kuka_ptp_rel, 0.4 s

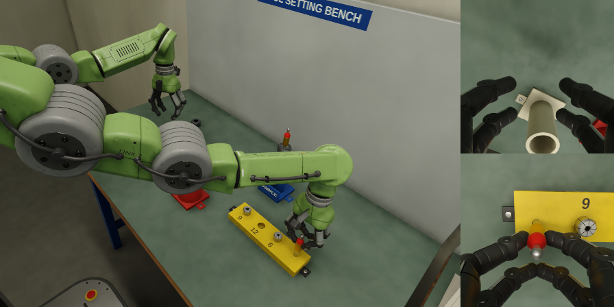R joints 31 42 12 32 148 103 27, 569 -492 79, 0 0 -100, 0 100 0, 12, tips 19 -14 146, 18 14 146, -18 4 143, -18 -6 143. L joints -8 17 46 38 135 127 -103, 600 123 160, -1 0 -100, 40 -91 0, 43, tips 18 29 147, 18 -29 146, -18 -29 147, -18 29 146. Torso joints 807. Base. Camera 89 -655 712, 58 53 -62, 70 -71 5

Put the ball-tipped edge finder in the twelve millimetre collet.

R: PTP_REL {A1 0.04, A2 -0.77, A3 0.74, A4 0.56, A5 -0.33, A6 0.71, A7 -0.37}
R: GRIP(0.0)
R: SET_index({index_x 0.0, index_y 1.0, index_z 1.0})
R: SET_middle({middle_x 0.0, middle_y 1.0, middle_z 1.0})
R: SET_ring({ring_x 0.0, ring_y -1.1, ring_z 1.1})
L: GRIP(42.4)
